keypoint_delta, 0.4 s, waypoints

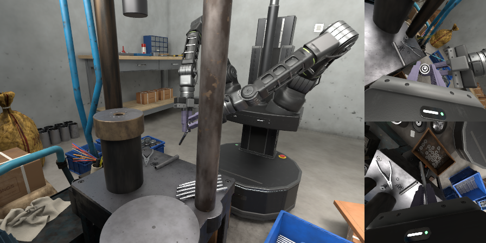R 24 313 837, 0 96 -29, 92 12 37, 11. L 47 265 797, -82 51 27, -4 -52 86, 31. Camera 432, 0 31 95, 100 -2 0

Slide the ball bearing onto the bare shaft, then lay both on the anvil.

R500500500510500504490498496 L497508506501516474499485524
